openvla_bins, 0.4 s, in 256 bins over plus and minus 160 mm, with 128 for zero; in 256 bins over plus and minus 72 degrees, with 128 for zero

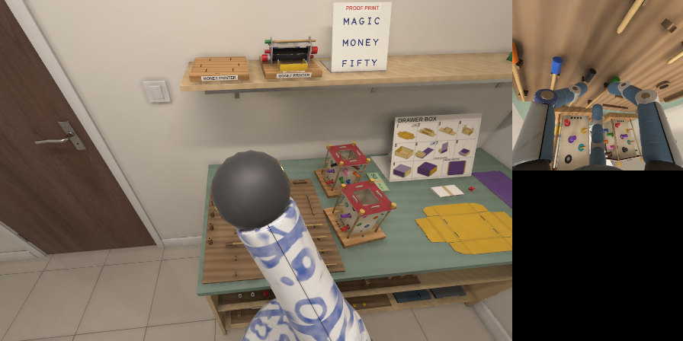R 120 217 793, 33 44 84, -9 -87 49, 36, tips 0 -26 147, 23 13 147, -23 13 147. Base. Head -2 43. Camera 1563, 0 -73 -68

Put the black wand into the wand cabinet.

128 142 139 127 129 129 65 128 128 128 128 128 128 128 128 128 128 128 128 128 128
